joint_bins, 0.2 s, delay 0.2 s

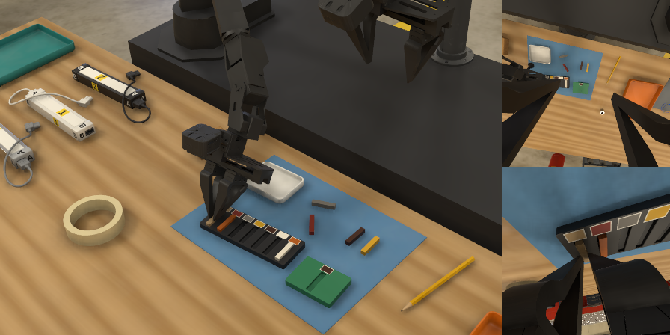R joints 58 41 80 -41 43 78, 437 -32 25, 57 7 -82, -12 99 0, 7. L joints 50 1 77 1 101 47, 292 188 313, -1 -3 -100, 5 100 -3, 66. Camera 952 643 790, -52 -58 -63, -70 71 -7

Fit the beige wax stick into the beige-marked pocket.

128 128 128 128 128 128 86 128 129 135 125 116 130 210
